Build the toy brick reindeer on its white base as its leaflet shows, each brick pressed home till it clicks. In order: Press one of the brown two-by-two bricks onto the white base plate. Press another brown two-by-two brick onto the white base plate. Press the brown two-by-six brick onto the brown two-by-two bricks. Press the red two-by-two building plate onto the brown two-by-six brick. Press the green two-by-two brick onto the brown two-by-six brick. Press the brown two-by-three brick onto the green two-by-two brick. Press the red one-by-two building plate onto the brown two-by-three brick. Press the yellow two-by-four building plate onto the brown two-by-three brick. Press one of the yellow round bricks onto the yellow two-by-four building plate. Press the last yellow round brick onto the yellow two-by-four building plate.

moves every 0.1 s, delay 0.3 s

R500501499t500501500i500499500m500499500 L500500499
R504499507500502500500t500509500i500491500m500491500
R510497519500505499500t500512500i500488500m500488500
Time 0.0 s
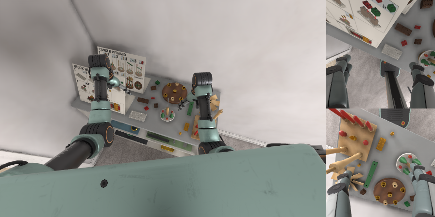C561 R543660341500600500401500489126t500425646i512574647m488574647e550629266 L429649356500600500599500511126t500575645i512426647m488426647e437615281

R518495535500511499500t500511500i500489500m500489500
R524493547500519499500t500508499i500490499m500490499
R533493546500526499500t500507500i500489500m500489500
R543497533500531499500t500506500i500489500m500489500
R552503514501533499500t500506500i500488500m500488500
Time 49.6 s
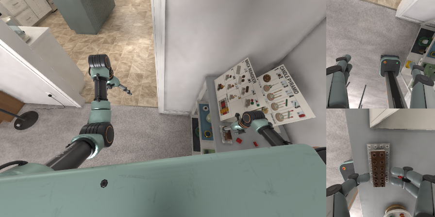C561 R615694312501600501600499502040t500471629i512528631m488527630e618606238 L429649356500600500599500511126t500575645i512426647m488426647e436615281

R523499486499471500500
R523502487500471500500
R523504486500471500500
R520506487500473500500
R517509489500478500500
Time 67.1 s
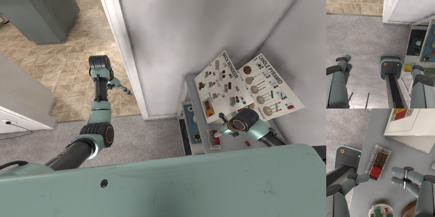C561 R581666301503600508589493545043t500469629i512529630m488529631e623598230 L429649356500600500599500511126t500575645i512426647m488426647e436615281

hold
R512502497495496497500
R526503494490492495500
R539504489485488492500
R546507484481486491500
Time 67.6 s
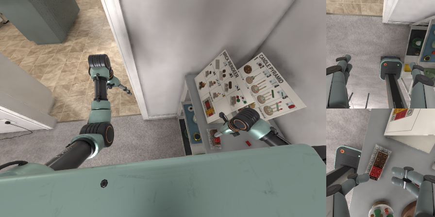C561 R582666300503600508589493546043t500469629i512529630m488529631e624597231 L429649356500600500599500511126t500575645i512426647m488426647e436615281

R552509482480485492500
R556510483480484494500
R559510486483485496500
R560511489485486498500
R561511492488488500500
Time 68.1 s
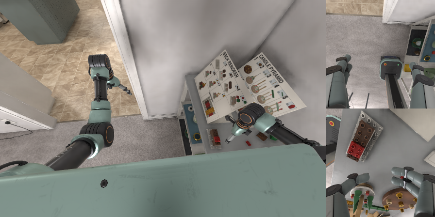C561 R604668293518597481575499566043t500469629i512529630m488529631e630588238 L429649356500600500599500511126t500575645i512426647m488426647e436615281

R561511495491489501500
R561509499494490503500
R561509502497490504500
R562507505502491506500
R561506508506491508500
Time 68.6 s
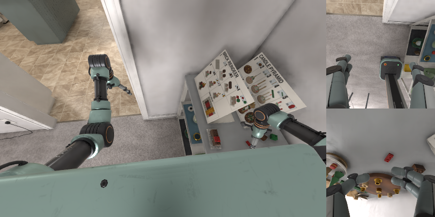C561 R635673289525590465559515579043t500469629i512529630m488529631e633582242 L429649356500600500599500511126t500575645i512426647m488426647e436615281

R560503512511492511500
R556501516516493513500
R544497518518495512500
R533496519519497511500
R518502515515498508500
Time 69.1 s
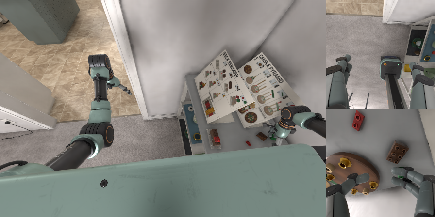C561 R666676293515596475544516588043t500469629i512529630m488529631e635576246 L429649356500600500599500511126t500575645i512426647m488426647e436615281

R507509510509499505500
R500509505
hold
hold
hold
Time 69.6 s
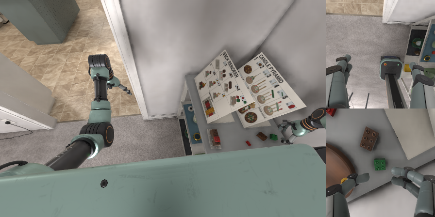C561 R677677302500600500539500592043t500469629i512529630m488529631e632582248 L429649356500600500599500511126t500575645i512426647m488426647e436615281

hold
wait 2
R498510497
R497519496
R497525496
R499523498
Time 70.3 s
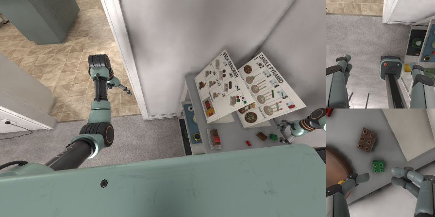C561 R677678302500600500539500592043t500469629i512529630m488529631e632583248 L429649356500600500599500511126t500575645i512426647m488426647e436615281

R499520499
R499515500
hold
R500502499
hold
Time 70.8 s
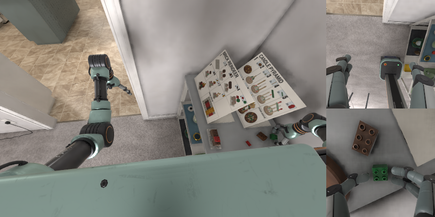C561 R676688301500600500539500592043t500469629i512529630m488529631e626593252 L429649356500600500599500511126t500575645i512426647m488426647e436615281

hold
Rt500505500i500496500m500496500
Rt500513500i500488500m500488500
Ri500488500m500488500
Rt500509500i500488500m500488500
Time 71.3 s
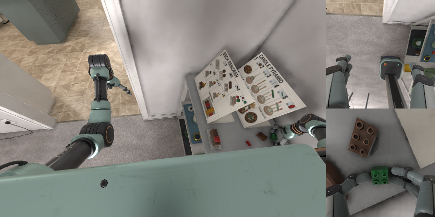C561 R676690301500600500539500592043t500469629i512529630m488529631e626594252 L429649356500600500599500511126t500575645i512426647m488426647e436615281

Rt500498499i500499499m500499499
Rt500504496i500495496m500495496
Rt500510493i500491494m500491494
Rt500512493i500490495m500490495
Rt500514493i500488495m500488495
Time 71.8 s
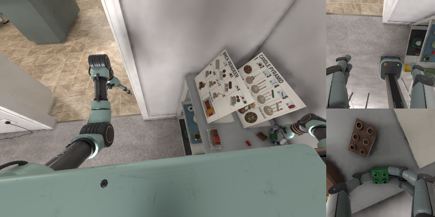C561 R676689301500600500539500592029t500476630i512521632m488521632e626594252 L429649356500600500599500511126t500575645i512426647m488426647e436615281

R499497499t500514494
R499491500
R496480501499500498500m500488495
R489472502497501496500
R475473500492503493500
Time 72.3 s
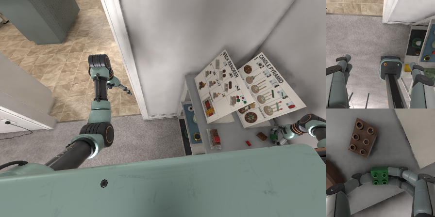C561 R676689301500600500539500592026t500477629i512520630m488520630e627592251 L429649356500600500599500511126t500575645i512426647m488426647e436615281

R464479498487505489500
R456484495485507486500
R451490488487512485500
R446496480489516484500
R442499476494520485500
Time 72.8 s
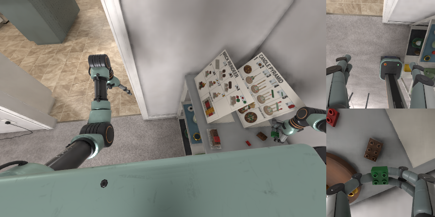C561 R666677301513598486544507590026t500477629i512520630m488520630e634577246 L429649356500600500599500511126t500575645i512426647m488426647e436615281

R440499477500523487500
R437497481507527490500
R436494488512529494500
R438490498515529499500
R438487506516530502500
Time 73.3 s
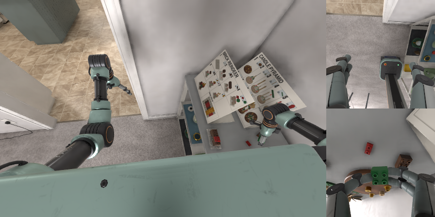C561 R637674291529590469572501570026t500477629i512520630m488520630e632583240 L429649356500600500599500511126t500575645i512426647m488426647e436615281

R440484514517529505500
R443482519517526508500
R447482522515523509500
R451483523513521509500
R458485521511518508500
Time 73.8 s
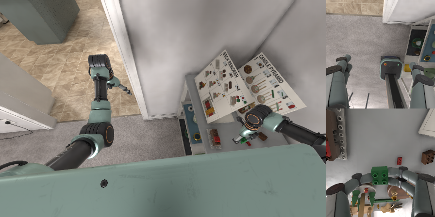C561 R606668293516597483596488525026t500477629i512520630m488520630e634578242 L429649356500600500599500511126t500575645i512426647m488426647e436615281

R468488514508513506500
R482494507504508504500
hold
R499501500
hold
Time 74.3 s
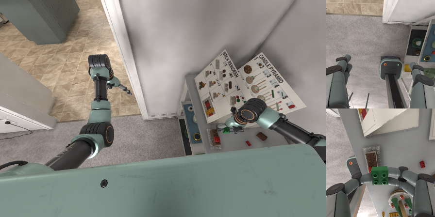C561 R585660303501600500600499493026t500477629i512520630m488520630e629589239 L429649356500600500599500511126t500575645i512426647m488426647e436615281

hold
R500500499
R500496499e501493500 L500496499e500494500
R500488499e500486500 L500487499e500486500
R500479499e501477501 L500479499e500479501
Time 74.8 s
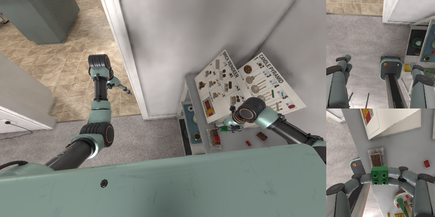C561 R584660304500600500600500491026t500477629i512520630m488520630e629590240 L429649356500600500599500511126t500575645i512426647m488426647e436615281

R500474499e504469504 L499474499e500476501
R499473499e506466505 L499473499e500476502
R499476499e504470503 L499475499e500477501
R500480499e500479499 L500480499e500478500
R500488499e493493494 L500489499e500482498
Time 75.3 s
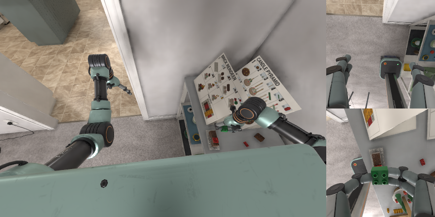C561 R584659304500600500600500491026t500477629i512520630m488520630e631586241 L429648356500600500599500511126t500575645i512426647m488426647e436613281

L500496499
hold
hold
hold
R499501499
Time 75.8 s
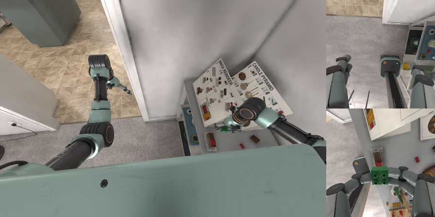C561 R584660304500600500600500491026t500477629i512520630m488520630e629590240 L429650357500600500599500511126t500575645i512426647m488426647e436615281

R499506500501499500500
R498518502501498500500
R496532504500496501500
R493544504500495501500
R492548504501494500500
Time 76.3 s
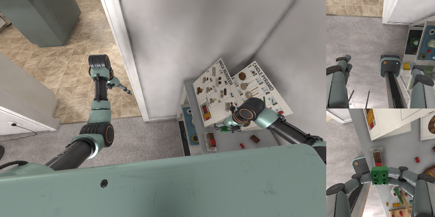C561 R584661304500600500600500492026t500477629i512520630m488520630e626595237 L429649356500600500599500511126t500575645i512426647m488426647e436615281

R492547503501495500500
R494540502501496500500
R496533500
R499522500501499500500
R500511500
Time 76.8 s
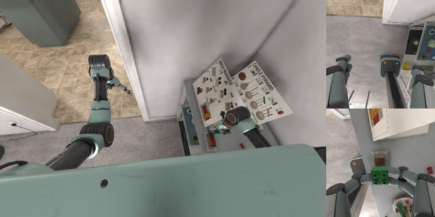C561 R581683306498600500600502501026t500477629i512520630m488520630e603618230 L429649356500600500599500511126t500575645i512426647m488426647e437615281

hold
hold
hold
hold
hold
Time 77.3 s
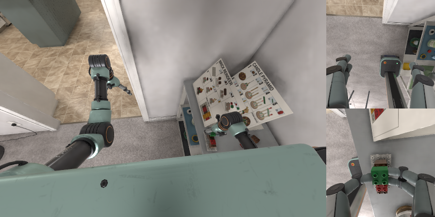C561 R580691307498600501600502502026t500477629i512520630m488520630e598621230 L429649356500600500599500511126t500575645i512426647m488426647e436615281

R501500499
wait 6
R500505499
R501508500
R501509500
R500507500
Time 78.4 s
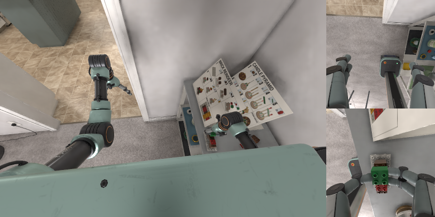C561 R581691307498600501600502502026t500477629i512520630m488520630e599621230 L429649356500600500599500511126t500575645i512426647m488426647e436615281

R500506499
R500504499
R500505499
R500507499
R500510499
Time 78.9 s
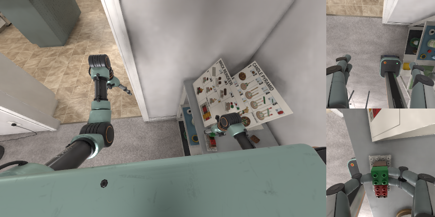C561 R581694307498600501600502502026t500477629i512520630m488520630e597622230 L429649356500600500599500511126t500575645i512426647m488426647e436615281

R500512499
R500512498
hold
hold
R500502499
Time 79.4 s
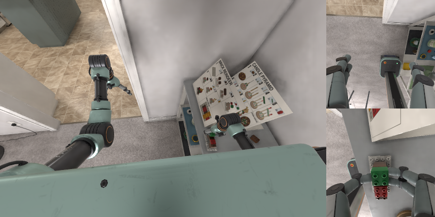C561 R581695308498600502600502503026t500477627i512520629m488520629e597622231 L429649357500600500599500511126t500575645i512426647m488426647e437615282

R500494499500500500500
R500494499
R500497499
R499503498
R499507499
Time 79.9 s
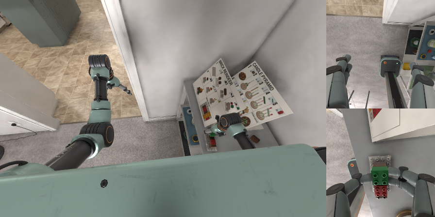C561 R581693307498600502600502503026t500477628i512520630m488520630e597621229 L429649356500600500599500511126t500575645i512426647m488426647e436615280

R499510499
R500510500
hold
R500509499
hold
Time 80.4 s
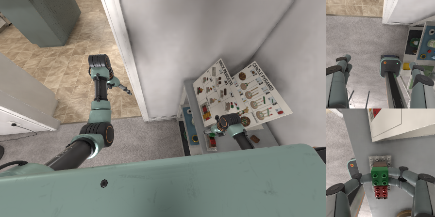C561 R581695308498600502600502503026t500477628i512520629m488520629e596622230 L429649357500600500599500511126t500575645i512426647m488426647e437615281

hold
R501502499
R501496499500500500500
R500496499
hold
R499503499
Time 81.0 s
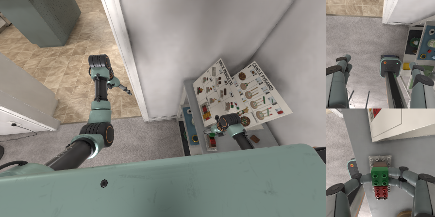C561 R581694307498600502600502503026t500477628i512520630m488520630e597622230 L429649357500600500599500511126t500575645i512426647m488426647e437615281

R500507499
R500510500
R500511499
R500511499
hold
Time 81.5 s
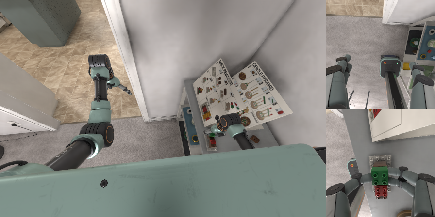C561 R581695307498600502600502503026t500477628i512520630m488520630e596622230 L429649357500600500599500511126t500575645i512426647m488426647e437615281

hold
R501503499
R501496499
R501493499
R500493499
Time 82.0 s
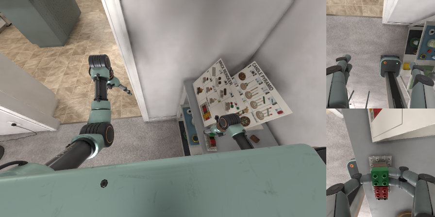C561 R581695308498600503600502503026t500477628i512520629m488520629e597622230 L429649357500600500599500511126t500575645i512426647m488426647e437615281

hold
hold
hold
hold
hold
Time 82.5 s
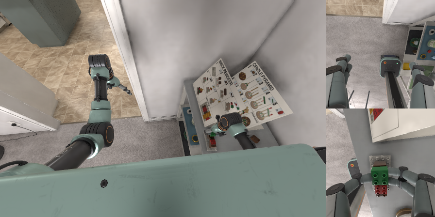C561 R581692307498600502600502503026t500477629i512520630m488520630e598621229 L429649357500600500599500511126t500575645i512426647m488426647e436615281

hold
hold
hold
R500501499500501500500
R500503499
R500504499
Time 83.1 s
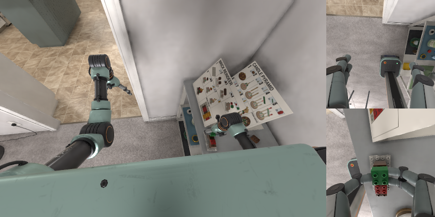C561 R581692307498600502600502503026t500477629i512520630m488520630e598621229 L429649356500600500599500511126t500575645i512426647m488426647e436615281

R500505499
R500505499
R500505499
R500506499
R500507499
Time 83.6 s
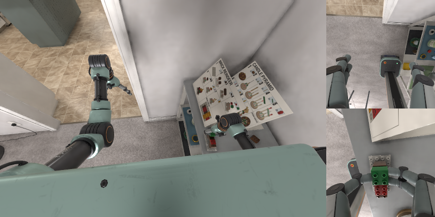C561 R581694307498600502600502502026t500477629i512520630m488520630e597622229 L429649356500600500599500511126t500575645i512426647m488426647e436615281

R500510499
R500513499
hold
hold
hold
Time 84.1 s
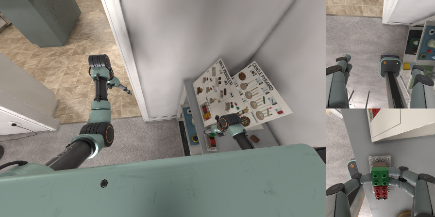C561 R581695308498600503600502502026t500477627i512521629m488521629e597622230 L429649357500600500599500511126t500575645i512426647m488426647e437615282

R500502499500500500500
R500494499
R499494499
R499497499
R499503498
R500507499
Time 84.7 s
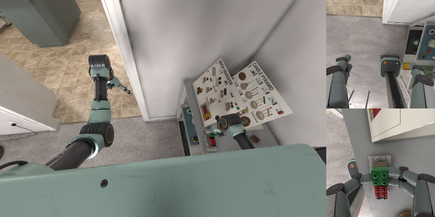C561 R581693307498600503600502502026t500477628i512520630m488520630e597621229 L429649356500600500599500511126t500575645i512426647m488426647e436615281

R500510500
R500510500
R500508499
hold
hold
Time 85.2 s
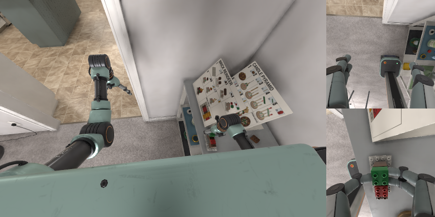C561 R581695308498600503600502502026t500477628i512520630m488520630e596622229 L429649357500600500599500511126t500575645i512426647m488426647e437615281

R500503499
R500500500t500510496i500490497m500490497
Rt500504499i500497499m500496499
Rt500499500i500501500m500501500
Rt500498500i500502500m500502500
R500501499t500497500i500503500m500503500
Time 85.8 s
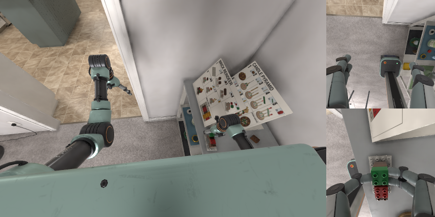C561 R580695308498600503600502502027t500477629i512520630m488520630e596622229 L429649356500600500599500511126t500575645i512426647m488426647e436615281

Rt500496501i500504500m500504500
Rt500494502i500506500m500506500
Rt500497500
Ri500503500m500503500
hold
hold
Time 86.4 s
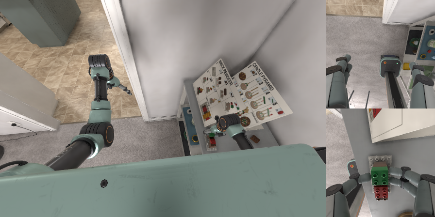C561 R581695308498600503600502502039t500471630i512526630m488526631e596622229 L429649356500600500599500511126t500575645i512426647m488426647e436615281

hold
R500496499
R500491499
R500486499
R501483499501499500500
R504484499500494500500
R508486499500487500500
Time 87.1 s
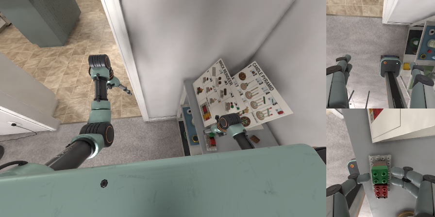C561 R581693307498600503600502502041t500470629i512528630m488528631e598621229 L429649356500600500599500511126t500575645i512426647m488426647e436615281

R513491499500479500500
R517495498500473500500t500499501i500502500m500502500
R519497497500469501500
R520498498500468501500i500501500
R521499498500468500500
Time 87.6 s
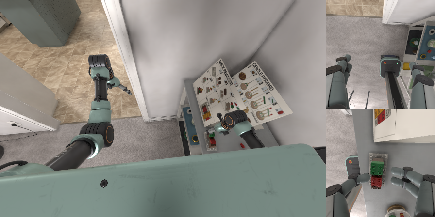C561 R585686307498600503597501524041t500470629i512528630m488528631e608614230 L429649356500600500599500511126t500575645i512426647m488426647e436615281

R522500498501467500500
R522500498501467500500
R523501497501467500500
R522501498500468500500
R523501498500468500500
